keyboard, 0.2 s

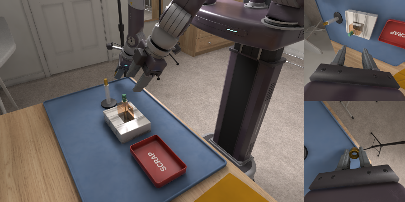R -172 513 971, -46 86 22, -6 -28 96, 29. L -56 340 596, -50 85 17, 39 39 -83, 49. Base. Camera 1323, -1 57 82, 100 1 0

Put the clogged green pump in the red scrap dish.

R> f1 w1 x29 L> a18 f11 w21 k10 e17 j5
